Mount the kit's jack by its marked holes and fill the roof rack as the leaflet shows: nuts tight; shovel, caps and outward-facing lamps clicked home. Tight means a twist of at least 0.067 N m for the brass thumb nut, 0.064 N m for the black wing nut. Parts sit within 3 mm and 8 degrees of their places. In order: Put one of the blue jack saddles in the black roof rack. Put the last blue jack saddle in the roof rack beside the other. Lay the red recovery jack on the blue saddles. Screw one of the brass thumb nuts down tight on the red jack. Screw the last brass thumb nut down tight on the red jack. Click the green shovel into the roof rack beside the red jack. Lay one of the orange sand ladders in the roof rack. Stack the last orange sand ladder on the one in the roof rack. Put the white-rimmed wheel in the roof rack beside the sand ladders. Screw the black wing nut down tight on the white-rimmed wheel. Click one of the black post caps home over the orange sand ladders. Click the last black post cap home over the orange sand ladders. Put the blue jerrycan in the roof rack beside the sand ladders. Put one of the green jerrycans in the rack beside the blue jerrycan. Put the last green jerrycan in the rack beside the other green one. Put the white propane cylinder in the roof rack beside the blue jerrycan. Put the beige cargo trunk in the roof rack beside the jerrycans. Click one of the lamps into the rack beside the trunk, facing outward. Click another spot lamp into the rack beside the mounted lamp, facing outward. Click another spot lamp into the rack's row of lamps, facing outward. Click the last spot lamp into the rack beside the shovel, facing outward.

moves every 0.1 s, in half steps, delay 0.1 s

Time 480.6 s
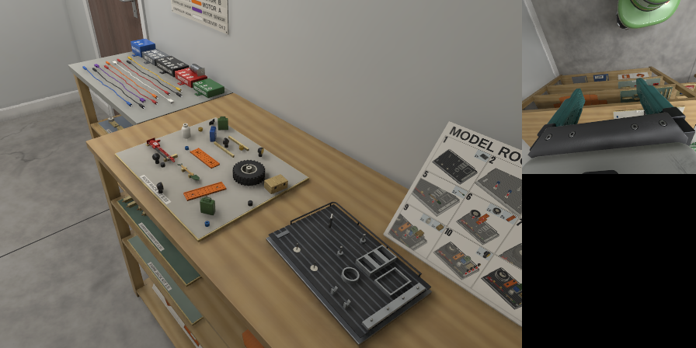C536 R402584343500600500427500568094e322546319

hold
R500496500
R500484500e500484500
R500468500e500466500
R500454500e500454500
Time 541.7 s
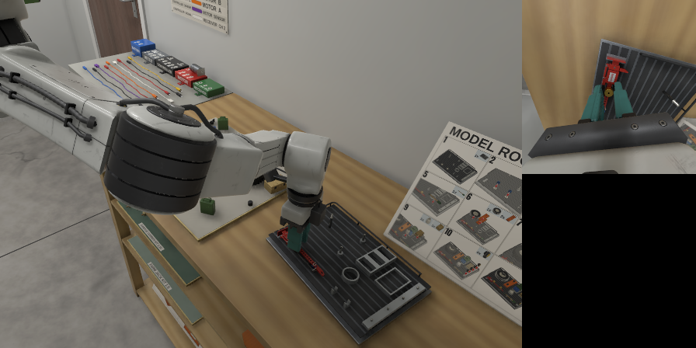C536 R522649390500600500543500590022e474553329

R500498500500380500500
R501500498500380500500
R498502499499380502500e508486507
R500498500499380502500
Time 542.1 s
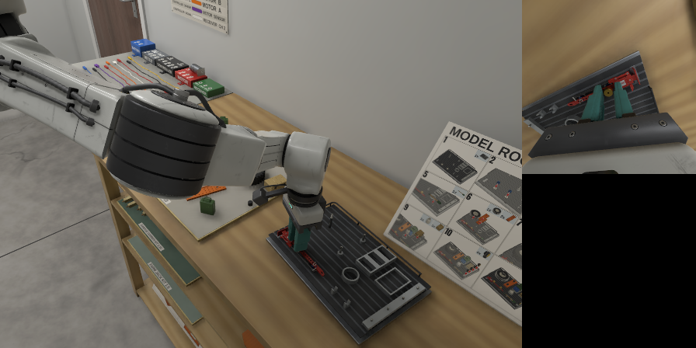C536 R522649390500600500459500591022e475549331

R499498502500380500500e505482507
R500498500500380500500
R498500499500380500500e503482505
R500500500500380500500
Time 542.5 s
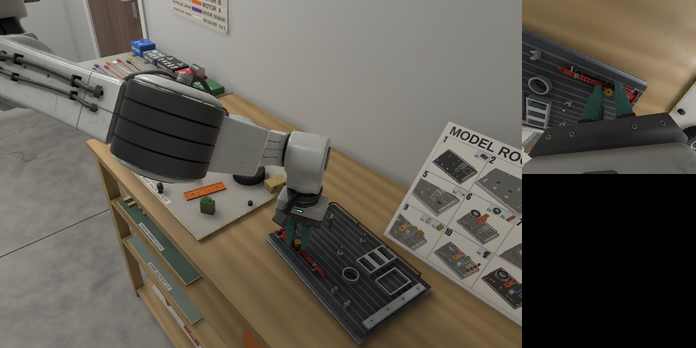C536 R522649390500600500404500527022e476546332

R500498500500380500500
R500498500500380500500e503490505
R500498500500380500500
R500500500500380500500e506486511
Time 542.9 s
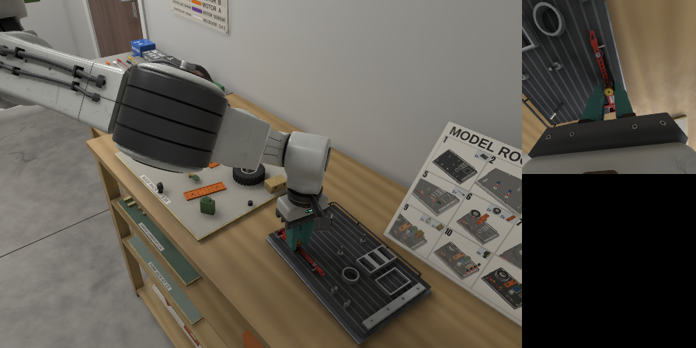C536 R522649390500600500418500443022e477543334

R500500500499380502500
R500498500500380500500
R498500499500380500500e502492504
R498500499500380500500
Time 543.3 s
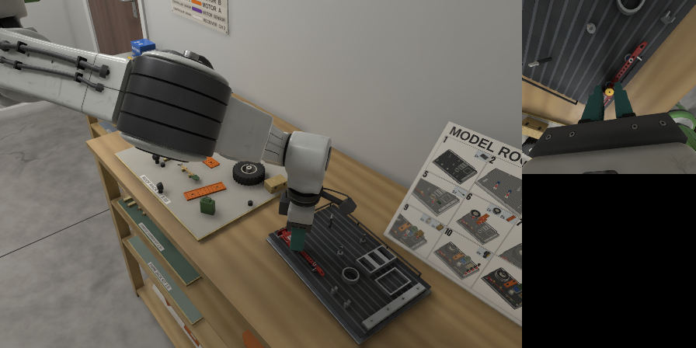C536 R522649390500600500490500400022e477541335

R500498500500380500500e505488510
R500498500500384500478
R500498500500404500500
R500500500500432500500
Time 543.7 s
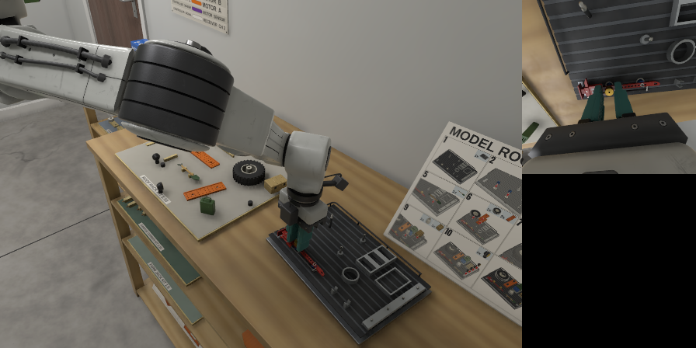C536 R522649390500600500568500427022e478539337

R500500500500462500500
hold
hold
hold
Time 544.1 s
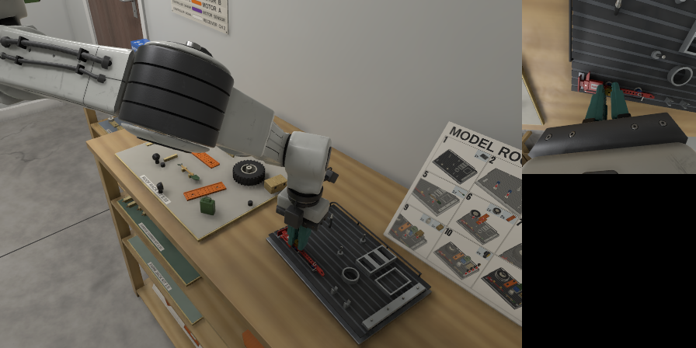C536 R522649390500600500583500445013e478539336

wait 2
R499500502500540500500e500498500
R499500502500580500500
R499500502500604500500e500502500
R499500502500614500500
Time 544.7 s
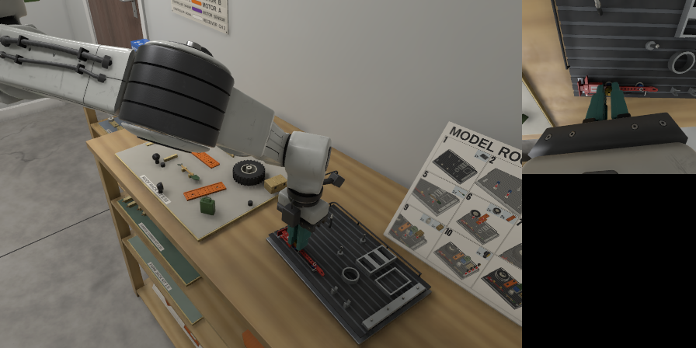C536 R522649390500600500565500424013e478539336

R499500502500620500500e497506495
R499500502500620500500
R499500502500620500500e498508496
R499500502501620498500
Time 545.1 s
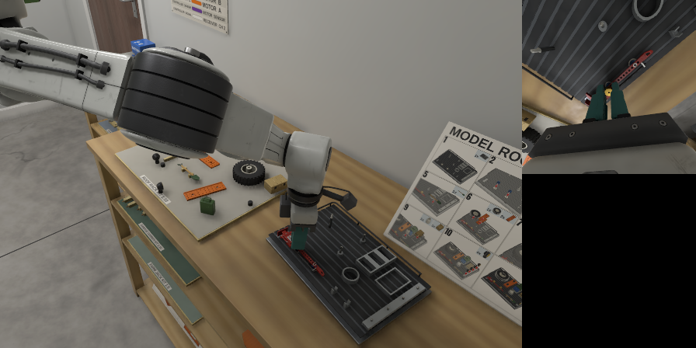C536 R522649390500600500487500401013e478541335

R499500502501622498500e498510496
R499500502500622500500
R499500502500620500500e497508495
R499500502500620500500
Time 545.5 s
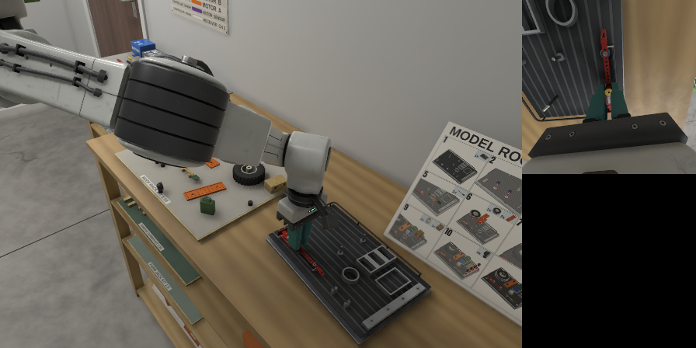C536 R522649390500600500415500447013e477543334

R499500502500620500500e497510495
R499500502501622498500
R499500502501622498500
R499500502500620500500e495514490
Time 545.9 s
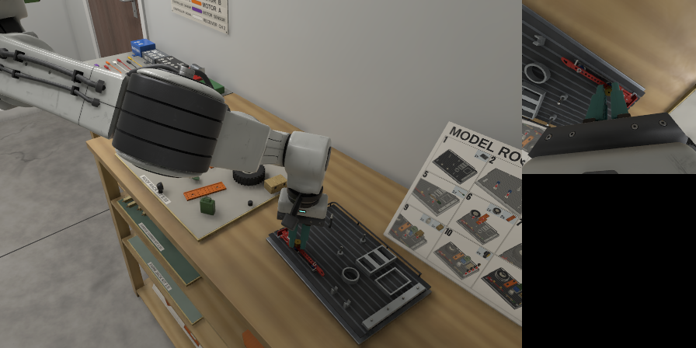C536 R522649390500600499405501530013e476545333

R499500502502620501500
R499500502503620500500e497512495
R499500502501620498500
R499500502500620500500
